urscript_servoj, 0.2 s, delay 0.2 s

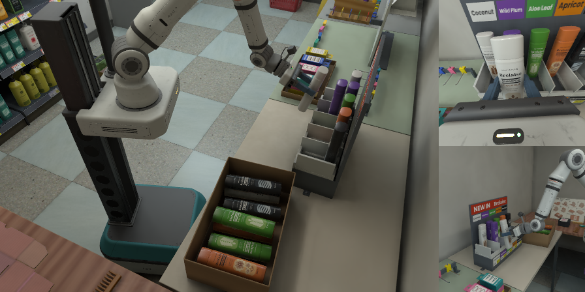R joints -21 43 118 47 -52 -17, 683 107 222, 87 -28 -40, -29 -96 2, 48. Torso joints 608. Base. Camera 456 -936 937, -8 70 -71, 99 11 -1
servoj([-0.3747, 0.7439, 2.0509, 0.8231, -0.9037, -0.2980])
rq_move(143)
set_torso([0.608])
set_base([0.000, 0.000, 0.0000])

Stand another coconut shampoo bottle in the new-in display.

servoj([-0.5072, 0.8845, 1.8951, 0.9294, -1.1443, -0.3003])
rq_move(156)
set_base([0.000, 0.000, -0.0001])
